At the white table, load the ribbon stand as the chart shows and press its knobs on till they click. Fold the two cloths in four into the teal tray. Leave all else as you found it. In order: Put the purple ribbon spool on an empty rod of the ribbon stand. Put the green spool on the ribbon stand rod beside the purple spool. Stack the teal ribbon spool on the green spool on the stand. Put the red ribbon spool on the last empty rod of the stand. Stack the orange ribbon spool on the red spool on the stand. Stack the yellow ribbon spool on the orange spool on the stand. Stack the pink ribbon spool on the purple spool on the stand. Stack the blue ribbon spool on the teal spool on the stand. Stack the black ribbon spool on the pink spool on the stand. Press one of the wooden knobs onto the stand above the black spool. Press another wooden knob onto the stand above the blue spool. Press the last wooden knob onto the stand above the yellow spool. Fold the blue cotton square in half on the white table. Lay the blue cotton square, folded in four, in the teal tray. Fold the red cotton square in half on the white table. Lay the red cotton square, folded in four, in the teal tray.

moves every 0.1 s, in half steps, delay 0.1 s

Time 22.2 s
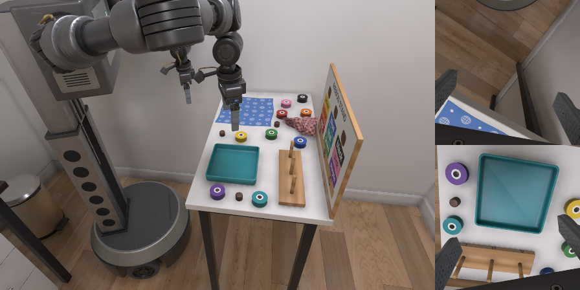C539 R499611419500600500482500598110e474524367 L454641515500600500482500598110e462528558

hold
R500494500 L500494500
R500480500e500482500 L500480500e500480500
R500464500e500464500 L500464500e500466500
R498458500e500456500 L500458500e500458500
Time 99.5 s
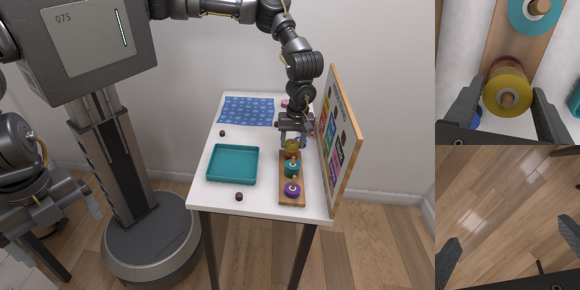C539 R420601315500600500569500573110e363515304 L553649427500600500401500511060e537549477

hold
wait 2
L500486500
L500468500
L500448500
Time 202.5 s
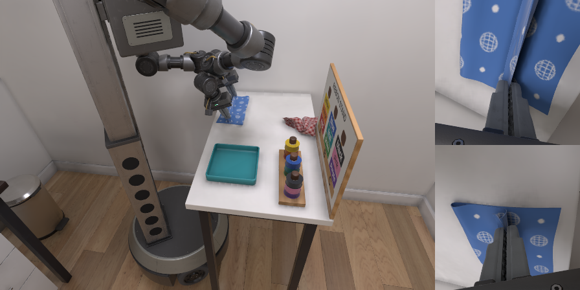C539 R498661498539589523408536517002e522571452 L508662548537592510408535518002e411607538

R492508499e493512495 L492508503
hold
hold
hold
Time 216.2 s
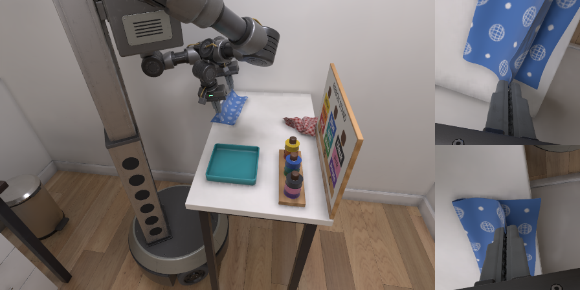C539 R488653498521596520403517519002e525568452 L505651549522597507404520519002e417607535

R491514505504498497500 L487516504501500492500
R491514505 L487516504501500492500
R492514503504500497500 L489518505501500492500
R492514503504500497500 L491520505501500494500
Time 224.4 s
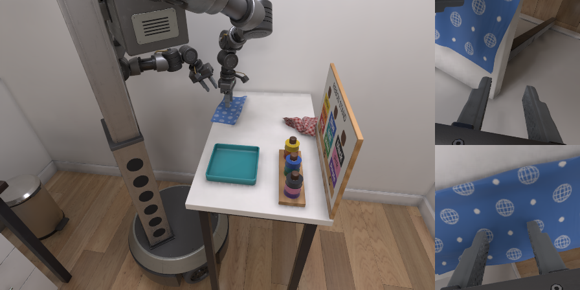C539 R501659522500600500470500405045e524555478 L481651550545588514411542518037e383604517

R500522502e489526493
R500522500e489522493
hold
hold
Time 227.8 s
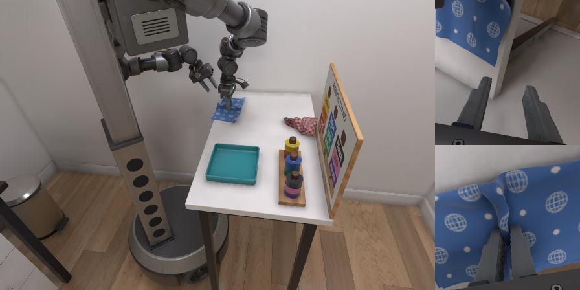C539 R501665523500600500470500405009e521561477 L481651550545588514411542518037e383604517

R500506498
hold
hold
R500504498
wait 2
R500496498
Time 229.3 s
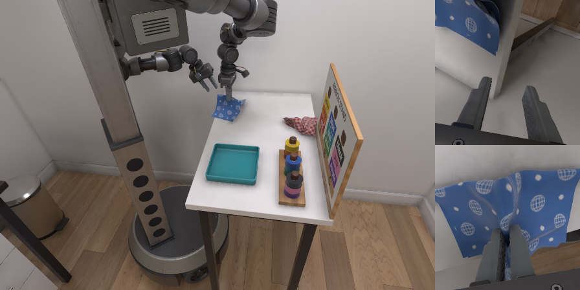C539 R501651522500600500470500405008e527553476 L481651550545588514411542518037e383604517

R505454495
R505456491
R508456487498498500500
R508460483e523468493
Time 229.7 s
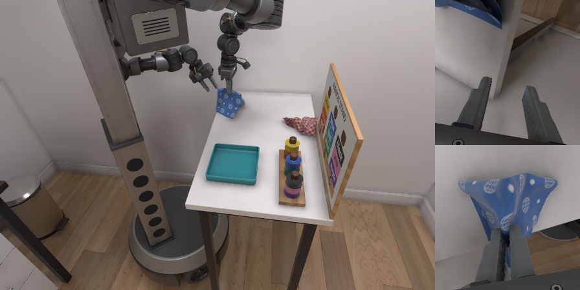C539 R502641521500600500471500404008e532548475 L481651550545588514411542518037e383604517

R511462479500498500500e525460493
R510472471500496502500e528462487
R513482463500496502500e529472479
R516488456500496500500
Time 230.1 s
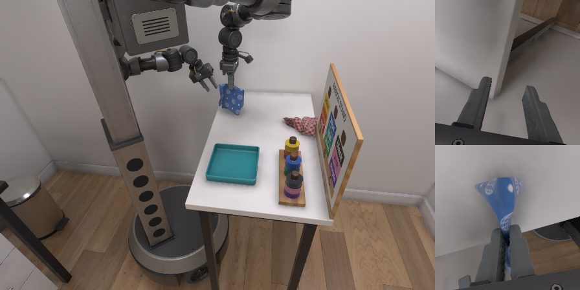C539 R504634516500600500473500404008e537541473 L481651550545588514411542518037e383603517

R513488457500496500500
R510490465
R507494477
R503496488
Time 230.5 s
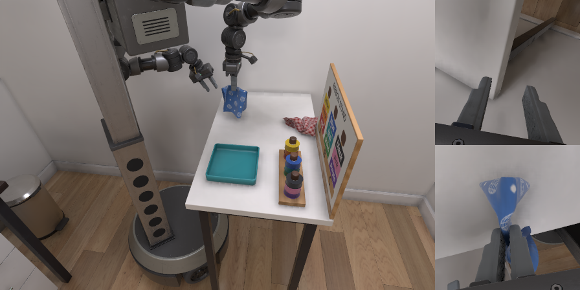C539 R507632508500600500475500403008e543538467 L481651550545588514411542518037e383603517

R500498496498498500500
hold
hold
hold
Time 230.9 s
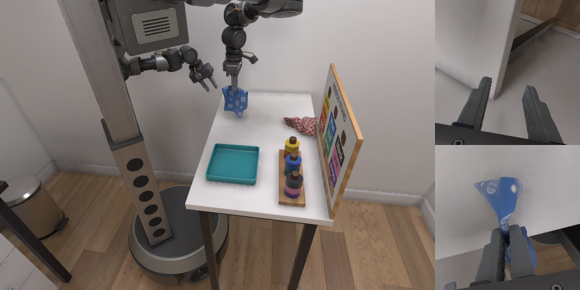C539 R507631507500600499476499403008e544538466 L481651550545588514411542518037e383603517

hold
hold
hold
hold
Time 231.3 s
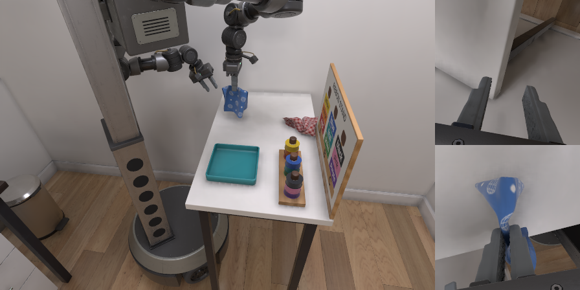C539 R507631507500600499476499403008e544538466 L481651550545588514411542518037e383603517

hold
hold
hold
hold
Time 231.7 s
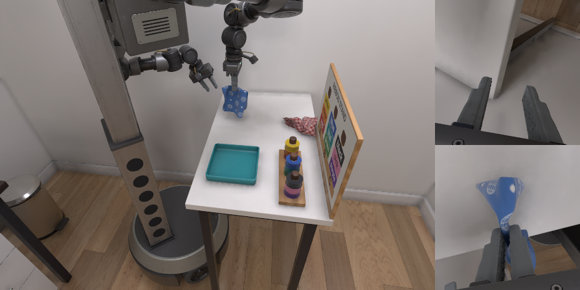C539 R507631507500600499476499403008e544538466 L481651550545588514411542518037e383603517

hold
hold
hold
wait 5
B500500498
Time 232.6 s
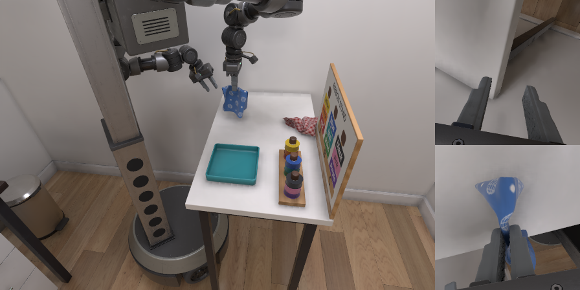C539 R507631507500600499476499403008e544538466 L481651550545588514411542518037e383603517

B500500487
B500500470
R502500496 L502500498 B500500454
B500500443
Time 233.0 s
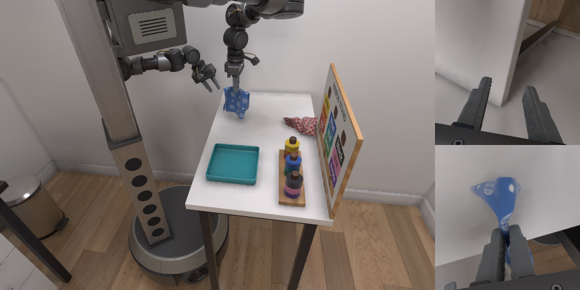C539 R509631502500600499470499405008e543538461 L486651546545588511412542523037e386603518

L502498496 B500500438
B500500439
B500500448
B500500461
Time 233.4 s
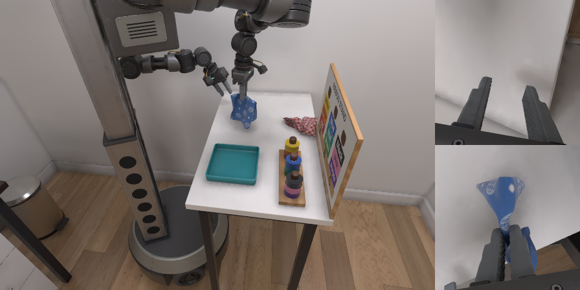C539 R515631485500600500453499412008e541538439 L500651533547588503418542539037e396603524

B500500478
R500500502
R500500504 L498500502
hold
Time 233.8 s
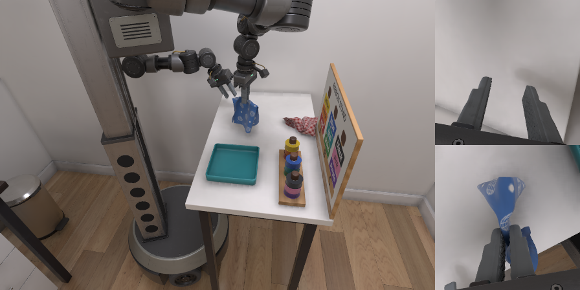C539 R516631480500600500448499414008e539538430 L504651528547588501420542544037e401603526

hold
L500500500
hold
hold
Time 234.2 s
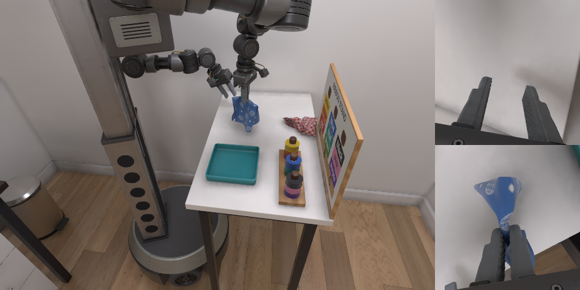C539 R516631480500600499449499414008e539538430 L504651529547588501420542543037e401603526

hold
hold
hold
hold
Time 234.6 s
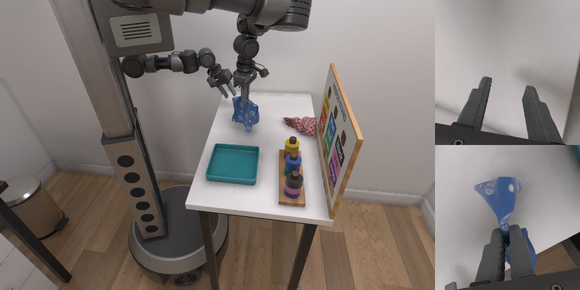C539 R516631480500600499449499414008e539538430 L504651529547588501420542543037e401603526

hold
hold
hold
hold
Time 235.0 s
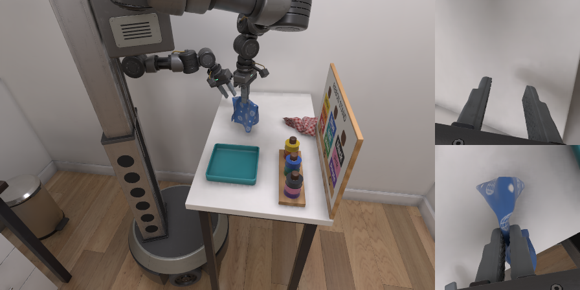C539 R516631480500600499449499414008e539538430 L504651529547588501420542543037e401603526

hold
hold
hold
hold
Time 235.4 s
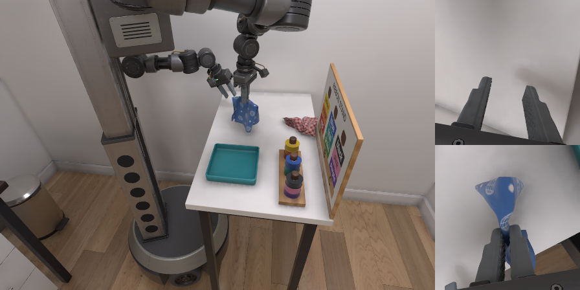C539 R516631480500600499449499414008e539538430 L504651529547588501420542543037e401603526

hold
hold
hold
hold
hold
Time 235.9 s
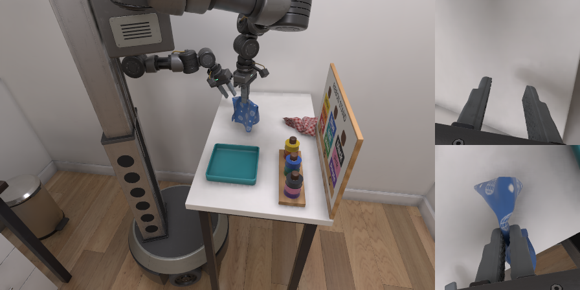C539 R516631480500600499449499414008e539538430 L504651529547588501420542543037e401603526

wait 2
R500500498
R495500489500494500500
R493500479500488500500
R488502466500482500500
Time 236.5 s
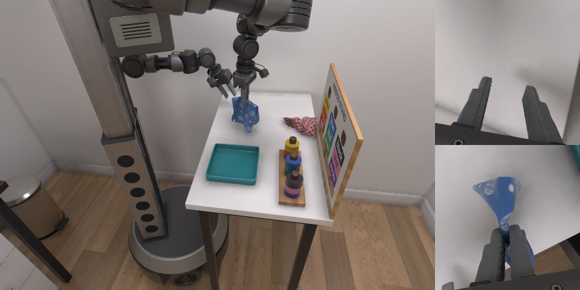C539 R515632479500600499451499413008e539538430 L504651529547588501420542543037e401603526

R483502456500478500500
R482502451500474500500
R482502451500474500500
R482502451500476500500
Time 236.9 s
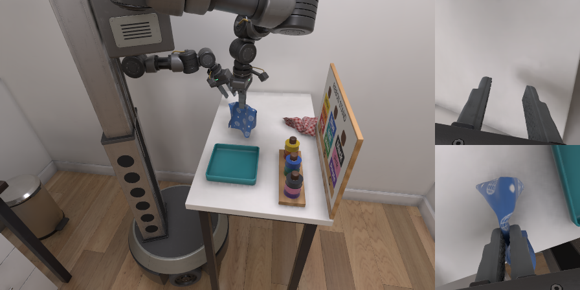C539 R512632470500600500466500406008e541538424 L504651529547588501420542543037e401603526

R482504451500476500500
R486510454502484500500
R488516454504492500500
R488520454506498501500
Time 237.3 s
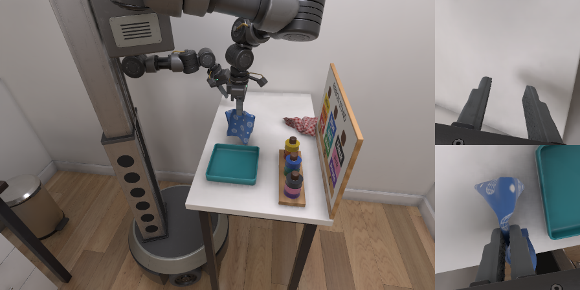C539 R509633460500600501480501402008e542539416 L504651529547588500420542543037e401603526

R490520454506500499500
R490520454506500499500
R489520456506500499500e495516443
R491520459508500497500e494516435
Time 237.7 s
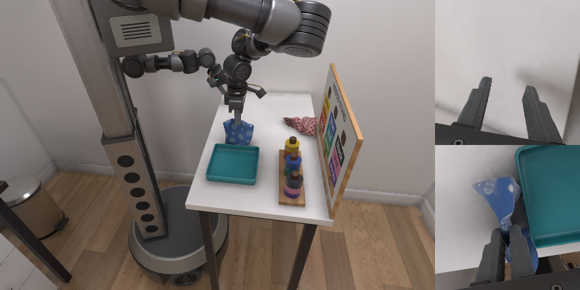C539 R506638450501600505480505402008e541544404 L504651529547588501420542543037e401603526

R491520457512500498500
R491518457514500498500
R492518455516500498500
R491516457516500498500
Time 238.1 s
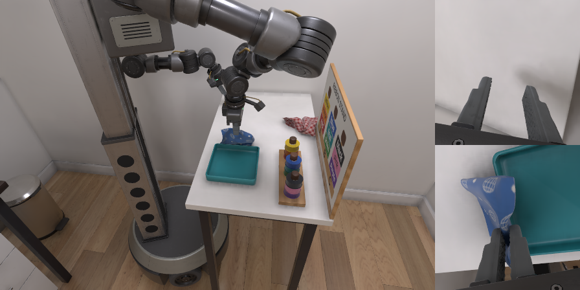C539 R505642441503599514481514403008e538548387 L504651529547588500420542543037e401603526

R491516459517500496500
R492512467512500498500
R495508475508500497500
R498504488506500499500
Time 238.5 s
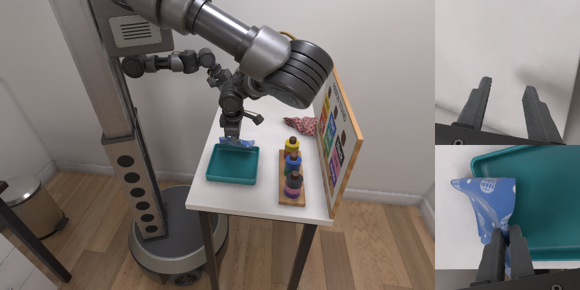C539 R503645433504597524481524405008e529552365 L504651528547588501420542543037e401603526

hold
hold
hold
R500500500
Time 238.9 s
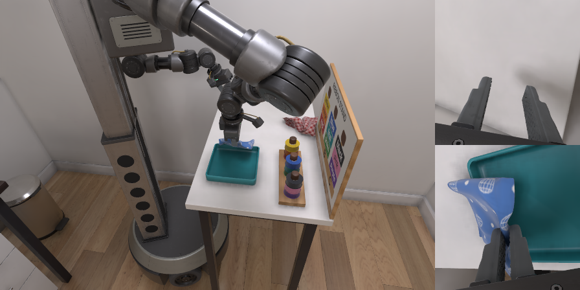C539 R503645432505596526481526405008e526553360 L504651529547588501420542543037e401603526

hold
R499502496
R499506492504500499500
R498510488508500499500
R496512481510500497500
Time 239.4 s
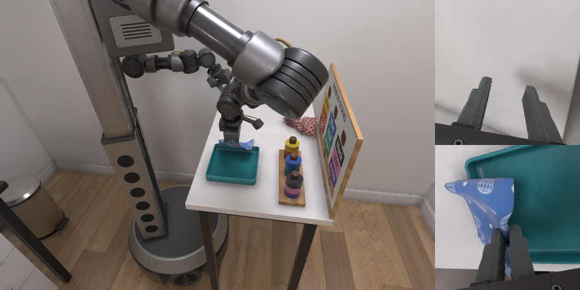C539 R502646431505596527481528406008e525553358 L504651529547588500420542543037e401603526

R497512479512500498500
R497512479512500498500
R499512480512500498500
R499512480512500498500
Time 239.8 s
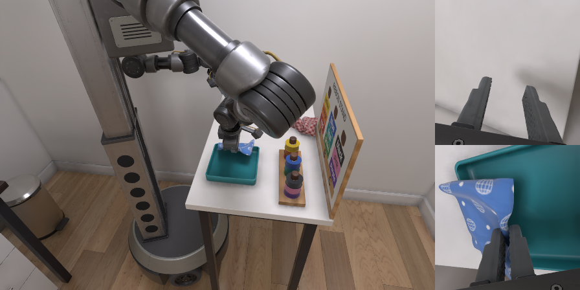C539 R502649427507593535482536408008e516554347 L504651529547588501420542543037e401603526

R497512479510500497500
R497514479510500497500
R496514481510500497500
R498516482510500497500
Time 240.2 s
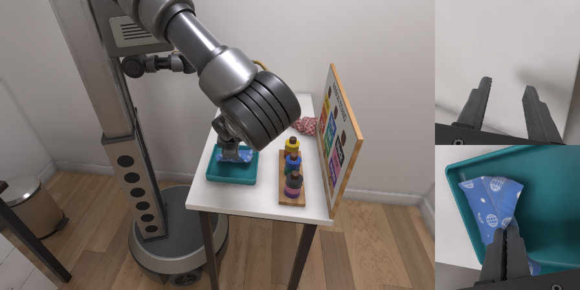C539 R501652422508590542483543411003e508555339 L504651529547588501420542543037e401603526

R498518482510500497500
R496516483510500497500
R496516481508502499500
R496516481508502499500
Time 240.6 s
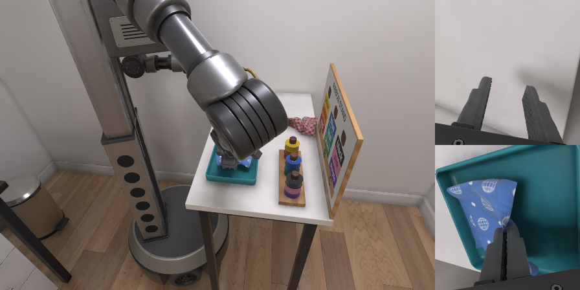C539 R500655418510587549483550415003e502555335 L504651529547588501420542543037e401603526

R498518484510500497500
R498520484510500497500
R498516488506500499500
R497512492504500499500
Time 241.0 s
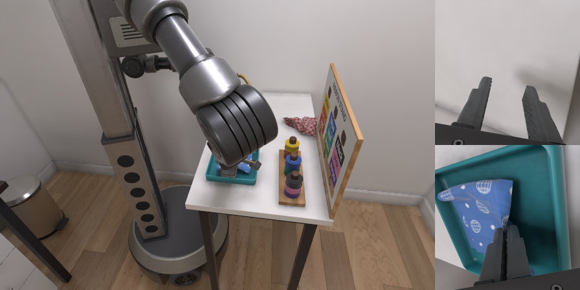C539 R500659415511583554484556418003e498556333 L504651529547588501420542543037e401603526

hold
hold
hold
R500502502502500500500
R500504504502500502507e509502507
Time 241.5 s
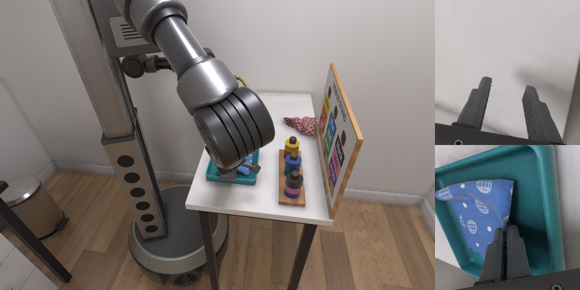C539 R500660414512582556484557419003e497557332 L504651529547588501420542543037e401603526

R500504502
R502502498500500500514
R499500494
R497496492
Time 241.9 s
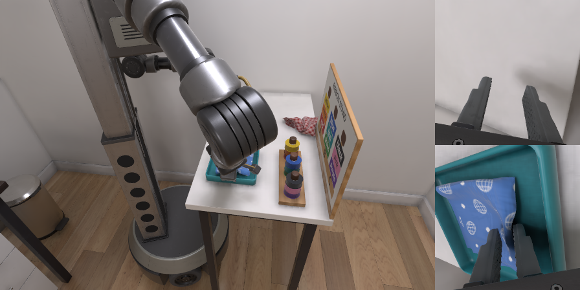C539 R500661415511582556484557420017e498557333 L504651529547588501420542543037e401603526

R498492488
R498490484
R496486481498500500500
R497478479496500501504
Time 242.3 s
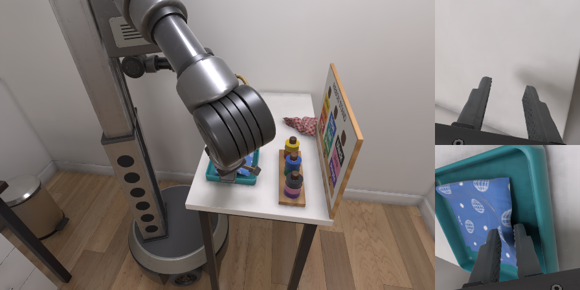C539 R499660412511582556484557420017e497555331 L504651529547588501420542543037e401603526

R499464480490500503500
R500452480484500502508
R504442486479498503500
R505438491477500505500
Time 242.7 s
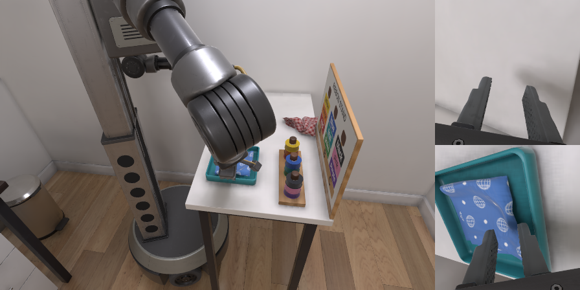C539 R499653407510586550483551416025e496548327 L504651529547588501420542543037e401603526

R504458497483500504500
hold
R500500500
hold
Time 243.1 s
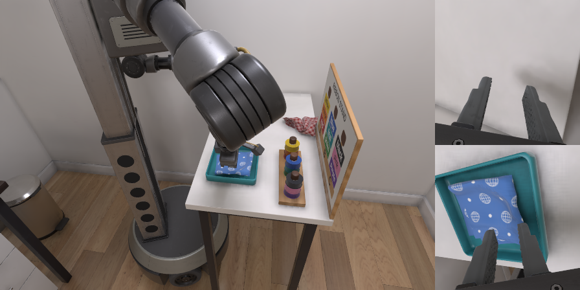C539 R500644406508591540482541411025e498543326 L504651529547588501420542543037e401603526

hold
Le499500540
Le502500581
Le508498600
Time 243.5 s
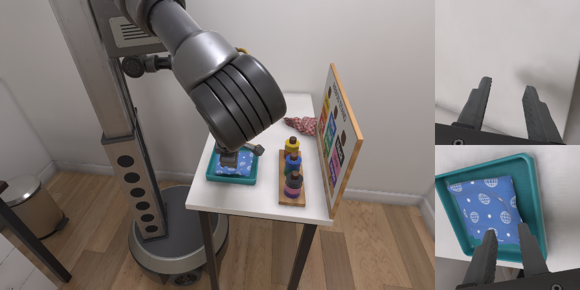C539 R500644406508591540482541411025e498542326 L504651528547588501420542543037e400603529

Le514494597
Le519490591
L500498496e525488588
Le530486584
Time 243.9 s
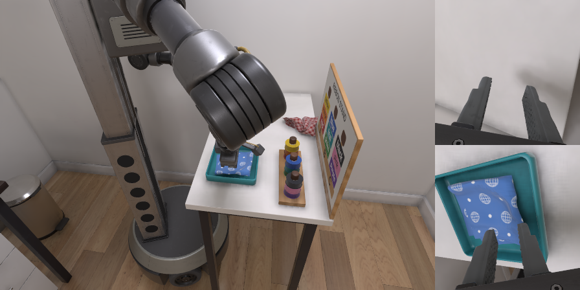C539 R500644406508591540482541411025e499542326 L504651529547588501420542543037e403602550

L500500498e536482581
Le539480577
L504500497498498502500e529488544
L509500493494496501500e512502500
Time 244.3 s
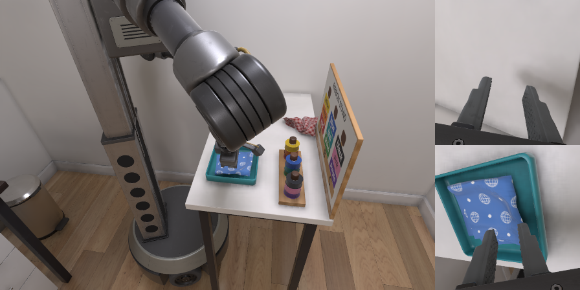C539 R500644406508591540482541411025e498543326 L504651529547588501420542543037e411599567

L516498488490492503500
L522498483487486504500
L533498480483482506500
L539498477479478509500
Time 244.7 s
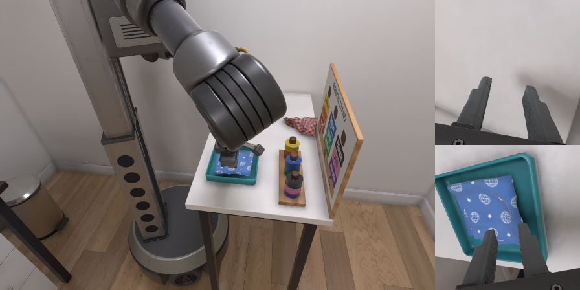C539 R500644406508591540482541411025e498543326 L507651527545589498417543536037e413601562

L541498475477476509500e535530351
L542498473475476509500e551516365
L543496475475476509500e561506381
L543496475477476509500
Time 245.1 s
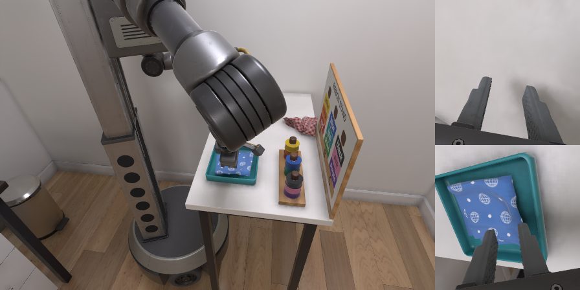C539 R500644406508591540482541411025e498543326 L516650521540591490410542514037e419607532

L532498482483482508500e551498450
L515498492e530500504
Le515504540
L498500502500500500500e510504552
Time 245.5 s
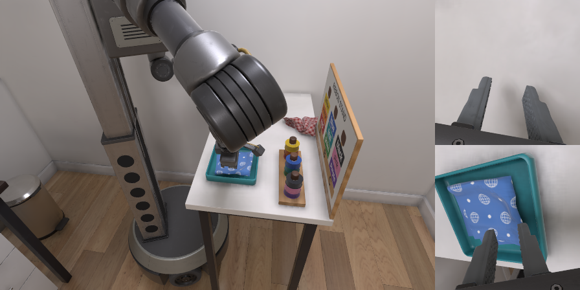C539 R500644406508591541482541411025e499542326 L522650517537591484407537497037e430607521

Le511502554
L509500495494494501500e523500527
L528498483485486506500e543498481
L541496475479478507500e555492446
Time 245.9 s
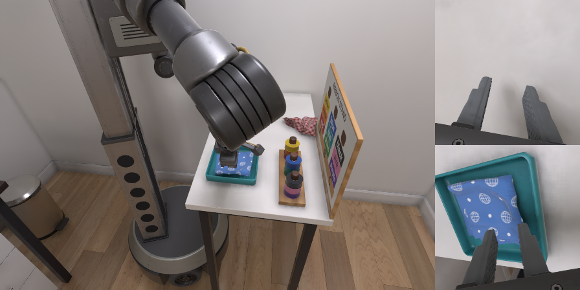C539 R500644406508591540482541411025e498543326 L523650517538591483407537495037e433607530

L546496471477476509500e555490444
R500500500 L544496471475476509500e554488458
L544496473475476509500e551488478
L534496482481480508500e538492501
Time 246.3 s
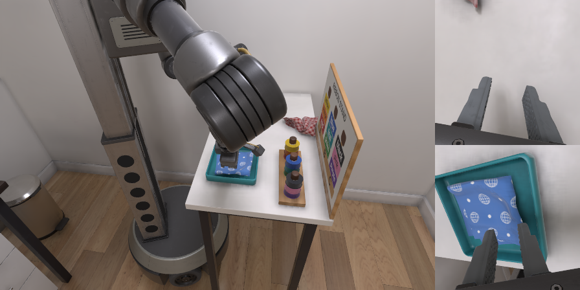C539 R500644406508591541482541411025e498542326 L532649511535590474408529474037e444605520

L517498492e520498521
L504498499e506502533
L509498495496494501497
L526496485485486504500
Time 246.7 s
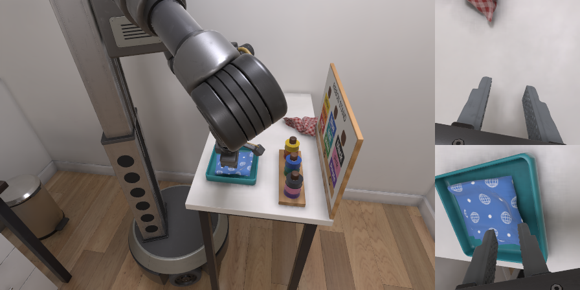C539 R500644406508591540482541411025e499543326 L536649509535589470410523464037e450604523

L539496475477478507500
L548496472475476509500e539488493
L548498472477476509500e538490505
L550500474477476509500e535490508
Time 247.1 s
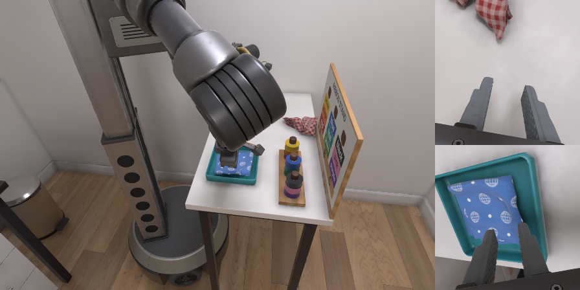C539 R500644406508591540482541411025e499542326 L544648504535586462415512449034e456602521

L548508468481480506500e530490506
L545522465490488503500e525490509
L536530470496494501500
L529526479
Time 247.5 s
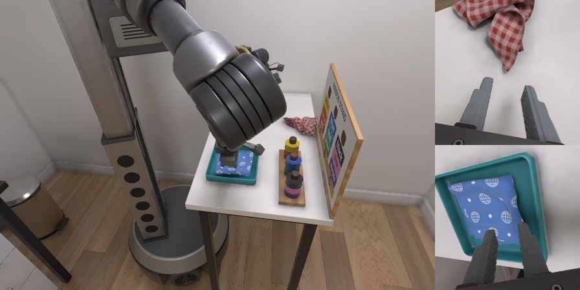C539 R500644406508591540482541411025e499542326 L554650497536582456423500437034e463600523

L516518488e509496493
L507508495
hold
hold
